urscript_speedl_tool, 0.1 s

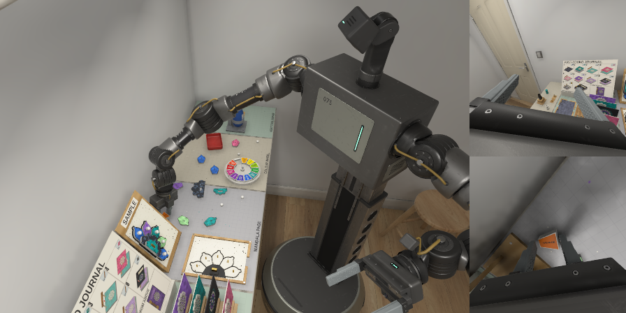R -298 1172 881, -12 98 -15, 64 19 74, 46. L 220 650 292, -92 15 -37, -27 44 86, 110. Base. Camera 1199, 0 69 73, 100 0 0

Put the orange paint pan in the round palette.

speedl(in_tool([0.000, 0.004, 0.007, 0.00, 0.00, 0.00]), a=5) # right
rq_move(149) # right
speedl(in_tool([0.000, 0.000, 0.000, 0.00, 0.00, 0.00]), a=5) # left
rq_move(0) # left
set_base([0.000, 0.000, 0.00])
